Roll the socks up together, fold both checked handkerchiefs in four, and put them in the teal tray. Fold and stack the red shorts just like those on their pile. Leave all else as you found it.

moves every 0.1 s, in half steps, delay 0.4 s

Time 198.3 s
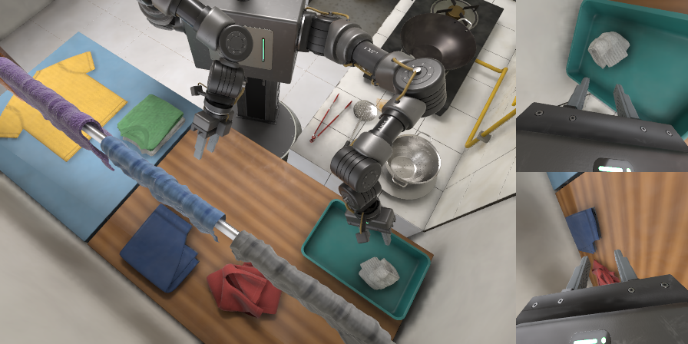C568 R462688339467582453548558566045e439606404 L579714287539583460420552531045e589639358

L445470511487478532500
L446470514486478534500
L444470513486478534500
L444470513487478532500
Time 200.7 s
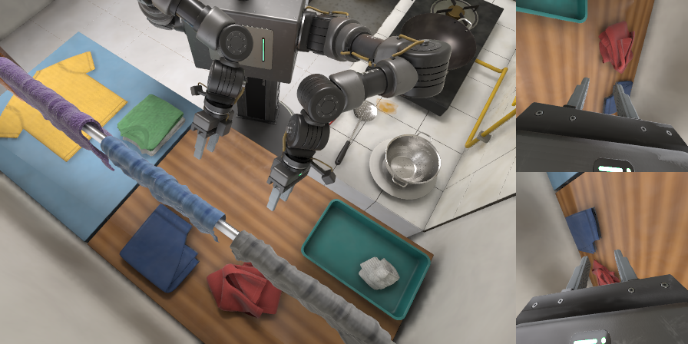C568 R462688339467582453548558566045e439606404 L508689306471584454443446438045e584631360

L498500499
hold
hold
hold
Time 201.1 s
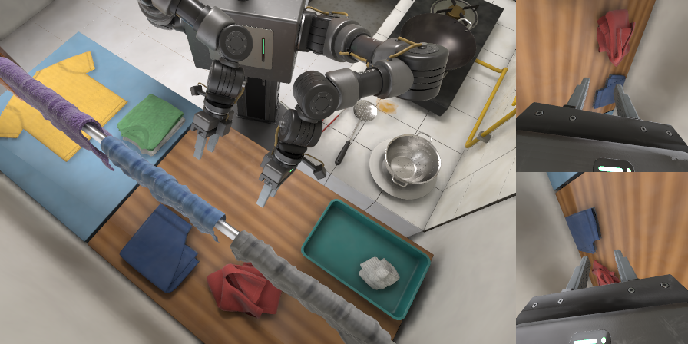C568 R462688339467582453548558566045e439606404 L503688307466582454452443434045e584632360

R500496500 L500496500
R500490500e499490502 L500490500e499486504
R499480502e500482500 L500480500e499476502
R499472502e498472499 L499472502e499470502
R499466502e501466498 L499466502e500466500
R500460500e500458500 L500458500e500458500
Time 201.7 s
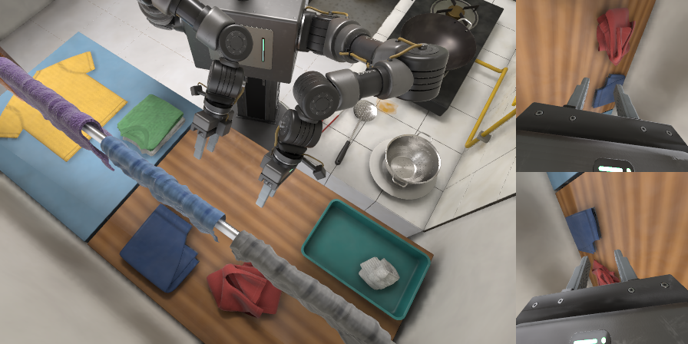C568 R462688339467582453548558566045e439606404 L503688307466582454452443434045e584632360

R500452500e500452500 L500450500e498452499
R500444500e499450502 L499444502e498448501
R500440500e499448504 L499442502e498448501
R500444500e499450504 L500444500e498450501
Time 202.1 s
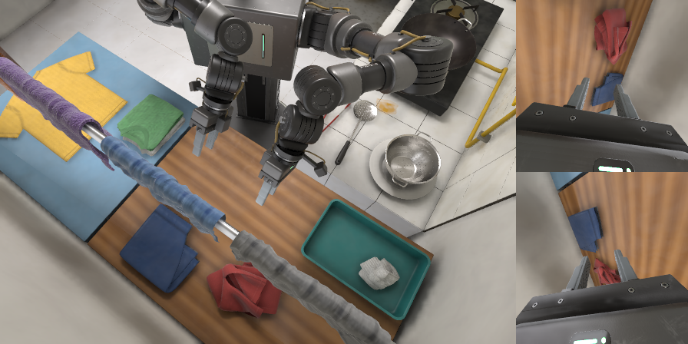C568 R462682340467582453548558566045e439599404 L503682307466582454452443434045e584624360

R500450500e499452502 L500450500e498452499
R500454500e500454500 L500454500e498454499
R498456499e500454500 L500456500e500454500
R498458499e500456500 L500458500e500456500
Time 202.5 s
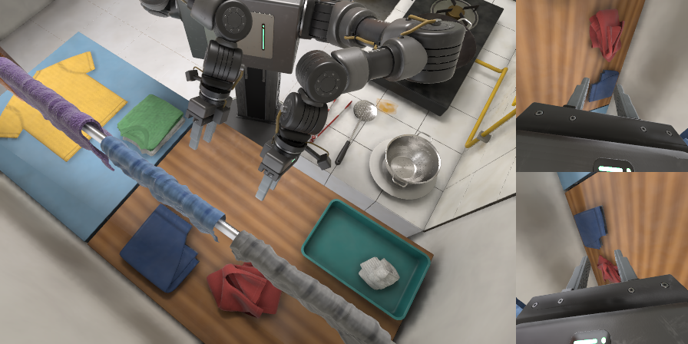C568 R462671340467582453548558566045e439589405 L503671307466582454452443434045e583614361

R500454500e500456500 L500456500e500454500
R500456500e500456500 L500456500e500456500
R500456500e500456500 L500456500e498456499
R499458502e500456500 L499458502e498458499
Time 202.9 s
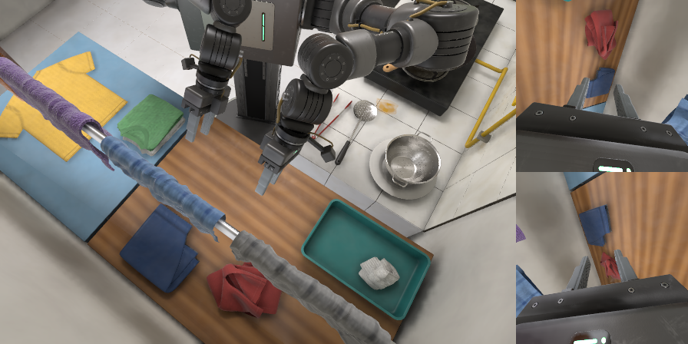C568 R462662339467582453548558566045e439580405 L503662307466582454452443434045e583605361

R499456502e500456500 L499456502e498456499
R500456500e501456498 L499456502e500456500
R500454500e500454500 L500452500e500454500
R500454500e500454500 L500454500e498454499
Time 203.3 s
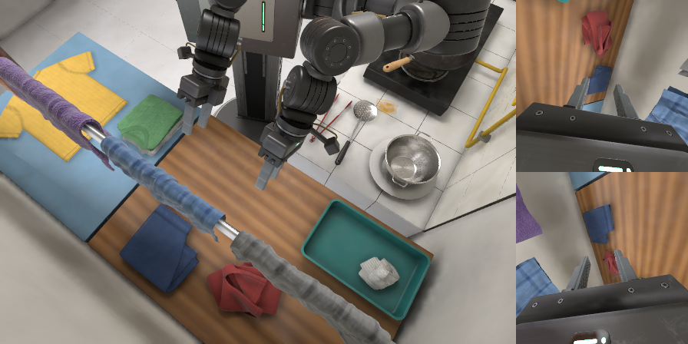C568 R462654339467582453548558566045e439572405 L503654307466582454452443434045e583596361

R500456500e500454500 L500456500e498456499
R500456500e501456498 L500458500e498456499
R500454500e500454500 L500454500e500454500
R500454500e500454500 L500454500e500454500
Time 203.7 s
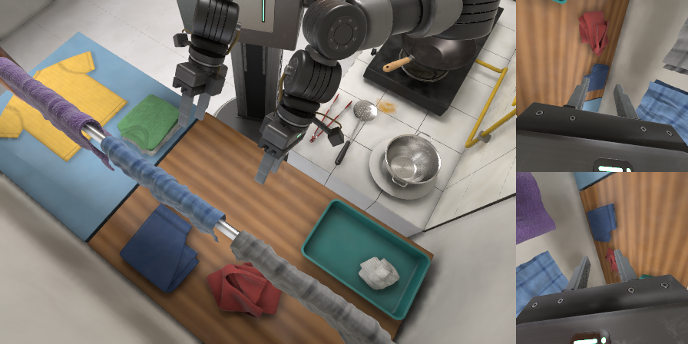C568 R462645339467582453548558566045e439563405 L503645307466582454452443434045e583587361

R499452502e500452500 L500450500e500452500
R499452502e500452500 L499450502e498452499
R500450500e500452500 L500450500e498452499
R500454500e500454500 L500456500e498454499
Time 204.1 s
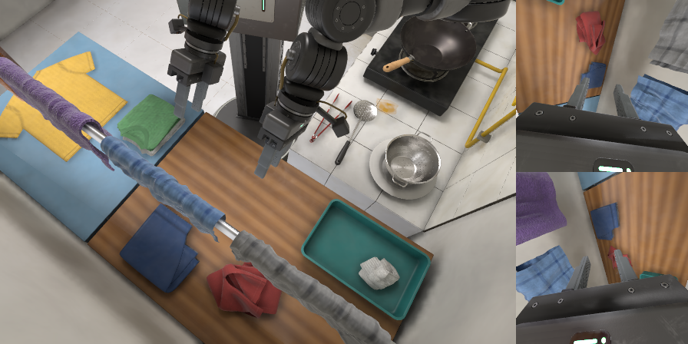C568 R462636339467582453548558566045e439554405 L503636307466582454452443434045e583579361

R500456500e500454500 L500456500e498456499
R500458500e500456500 L499456502e498456499
R500456500e498456499 L499456502e500456500
R499454502e498456499 L500456500e500456500
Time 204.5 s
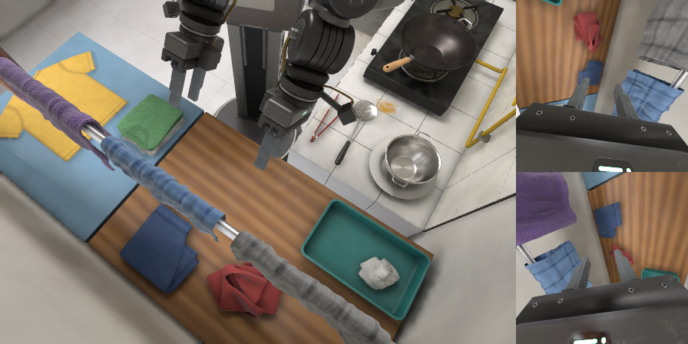C568 R462628339467582453548558566045e439547405 L503628307466582454452443434045e583572361

R499454502e498456499 L500454500e498456499
R498454499e500454500 L500454500e498454499
R500454500e500454500 L500454500e498454499
R500454500e500454500 L500454500e498454499
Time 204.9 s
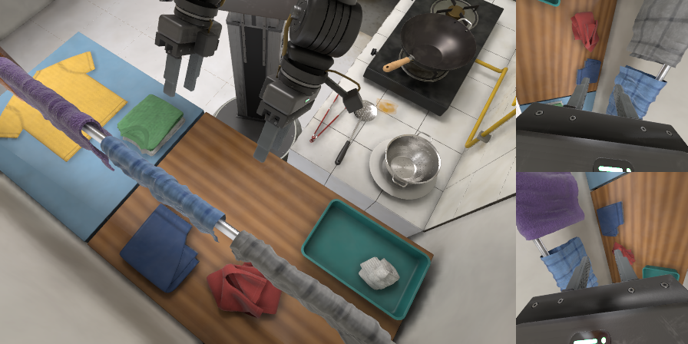C568 R462619339467582453548558566045e439538405 L503619307466582454452443434045e583563361

R500458500e500456500 L500456500e498456499
R500462500e501458498 L499462502e501458498
R500468500e502460494 L499470502e501462496
R499478502e499470496 L500478500e501472496
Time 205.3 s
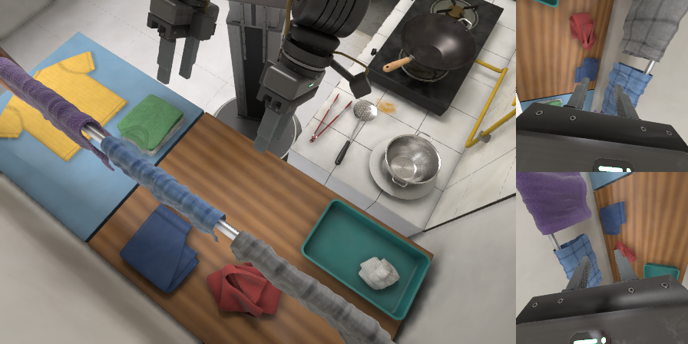C568 R462610339467582453548558566045e439529405 L503610307466582454452443434045e583554361

R499488502e501484498 L500486500
R500494500
hold
hold
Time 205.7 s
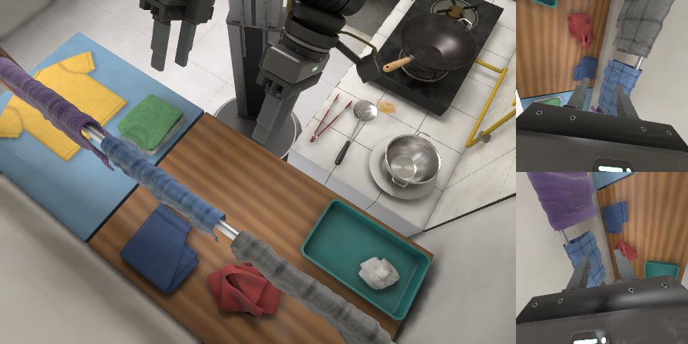C568 R462602339467582453548558566045e439520404 L503602307466582454452443434045e584545360

R498498501500500500515 L500496500500498500515
R498498499 L499498498
R495498495501500498500 L495498495501500498500
R490498485503500497500 L489498487503500497500
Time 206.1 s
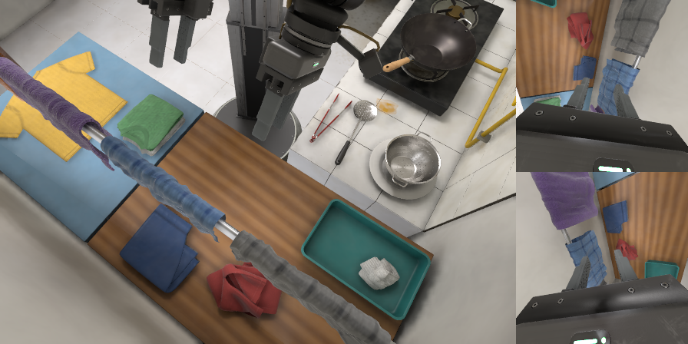C568 R462601339467582453548558566045e439519404 L503601307466582454452443434045e584544360

R483498472507500496500 L482498476505500495500
R473498457510500493500 L471498463510500493500
R464498444513500491500 L464498450513500491500
R458498436513500489500 L456496442513500489500
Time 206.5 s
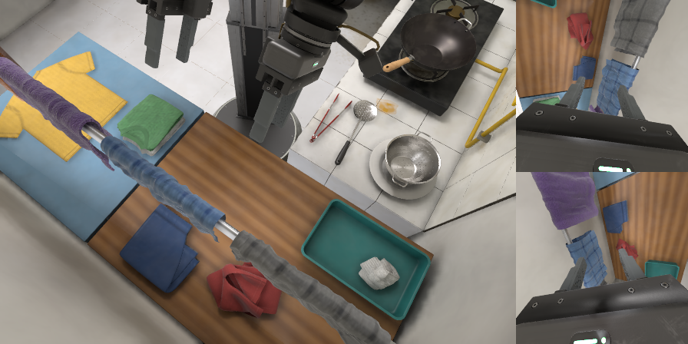C568 R462601339467582453548557566060e438519404 L503601307467582454452443433060e583544360

R455496431516500488500 L453496439515500490500
R456496429516500488500 L455496437516498488500
R457496432515500490500 L457498438516498488500
R462502437513500491500 L460502443513498489500
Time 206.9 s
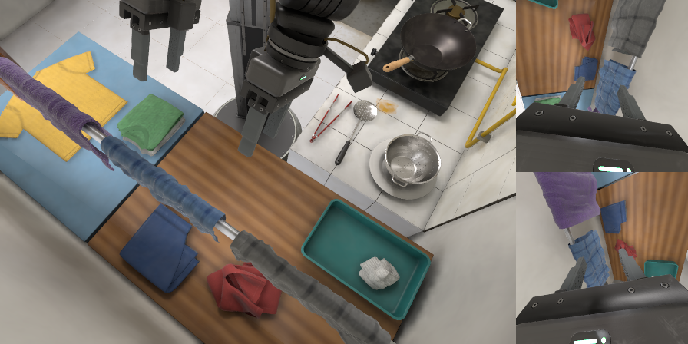C568 R457600332470586459550551570060e434521400 L498600300470586459450449430060e573543357

R466506445511500491500 L464506450510500493500
R473516457508500494500 L472514461505500495500
R480524469505500497500 L480520469503500497500
R489534480502500499500 L488530478
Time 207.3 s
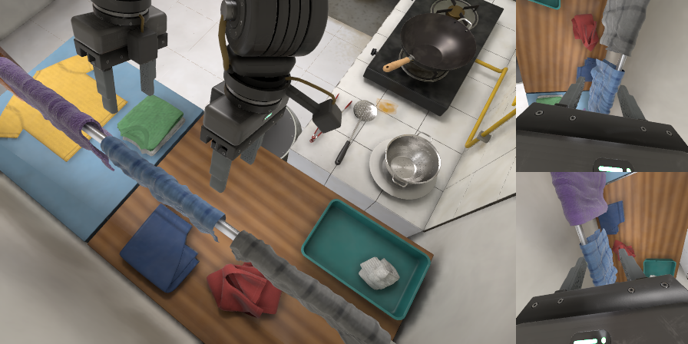C568 R449600318477592469554539575060e431528393 L490600288478592469446462425060e548542354

R494538486e486530477 L492536485
R495538488e482532476 L495538488
R493536490 L495536488
R494530492 L494530490
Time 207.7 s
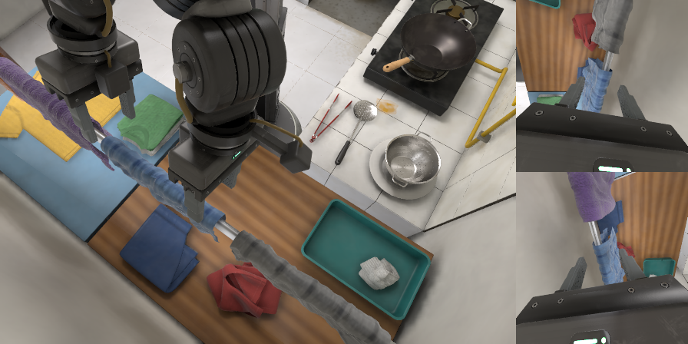C568 R442604309482595475556531577060e433537386 L483604280482595475444469423060e520552355

R495522495 L493522494
R499512498 L496512499
R500506500 L500504500
hold
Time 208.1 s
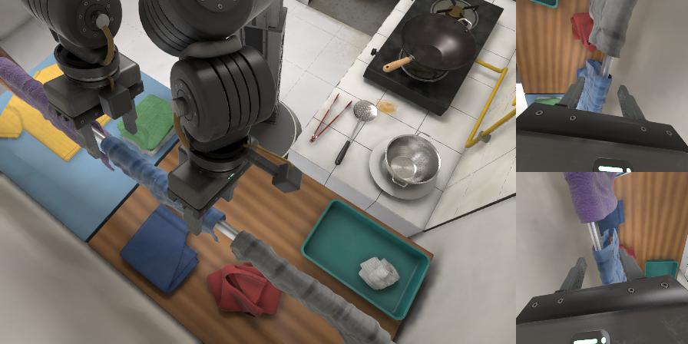C568 R441611306482595475556531577060e430542382 L482611277482595475445469423060e519556353

L502500501
hold
hold
hold
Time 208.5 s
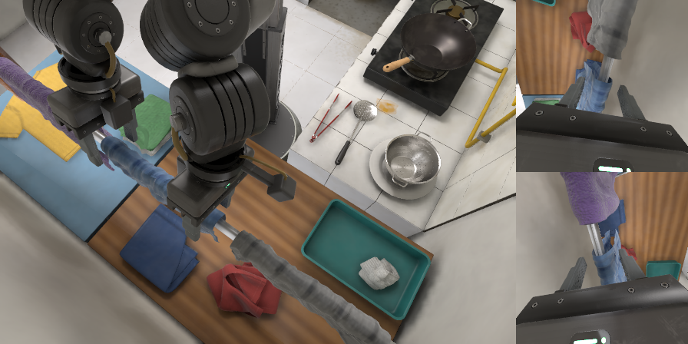C568 R440614306482595475556531577060e430543382 L481614277482595475445469423060e519557353

R499498502500500500497 L500500500500500500497
hold
hold
R500500500500500500497 L499498502500500500497
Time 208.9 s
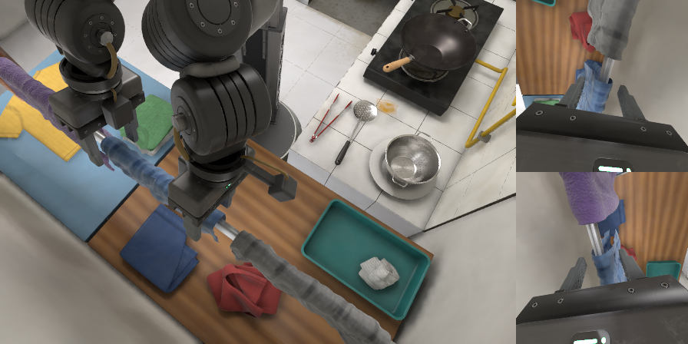C568 R440614306482595475556531577060e429543382 L481614277482595475445469423060e519557353

hold
R500500500500500500497 L500498500500500500497
L500500500
R499500502500500500497 L500500500500500500497
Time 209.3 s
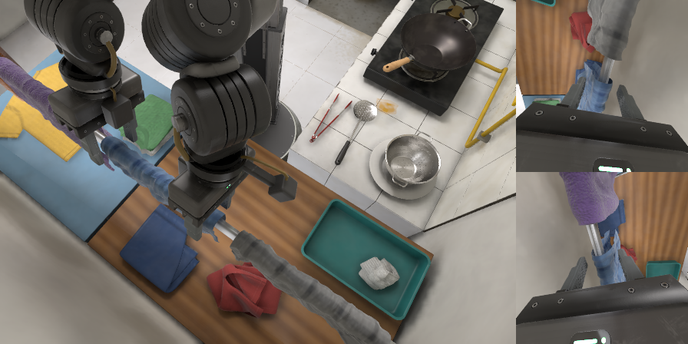C568 R441614306482595475556531577054e429543382 L481614277482595475445469423054e519557353

hold
R500500500500500500497 L500500500500500500497
hold
R500500500500500500497 L499500502500500500497
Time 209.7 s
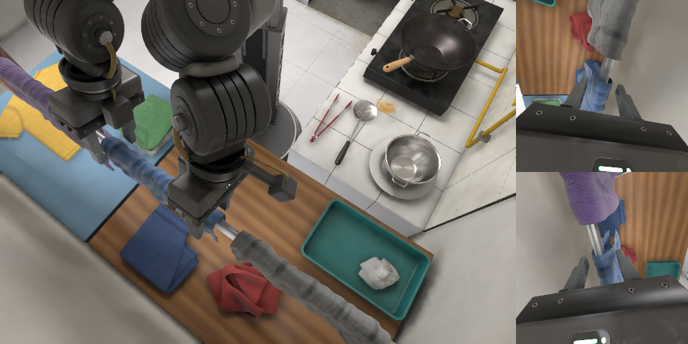C568 R440614306482595475556531577048e429543382 L481614277482595475445469423048e519557353

hold
R499498502500500500497 L502498501500500500497
hold
R500498500500500500497 L500500500498500499497
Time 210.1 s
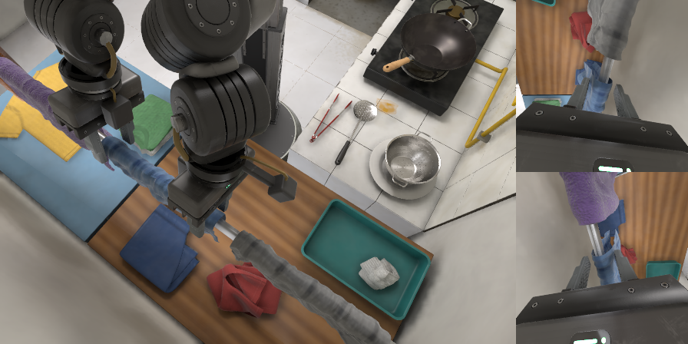C568 R440614306482595475556531577042e429543382 L481614276482595475445469423042e519557353

hold
R500500500500500500497 L500500500500500500497
hold
R500500500500500500497 L499498502500500500497
